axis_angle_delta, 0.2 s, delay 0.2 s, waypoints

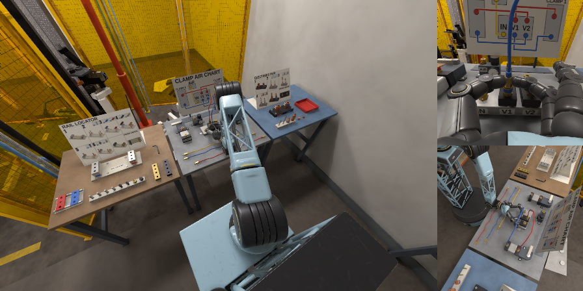R 836 -245 87, 100 -6 0, -6 -100 -1, 9, tips 0 -19 159, 30 95 176, 0 13 160, -30 96 176. Camera 7 166 929, 56 -31 -77, -49 -87 0

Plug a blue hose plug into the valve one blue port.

position: -0.6 0.0 0.1; rotation: 0.84 -0.14 -0.52 0.4; gripper: 3.0; thumb: 0.0 -1.2 -0.1; index: 0.0 1.8 -1.0; middle: 0.0 1.2 0.0; ring: 0.0 1.6 -0.9
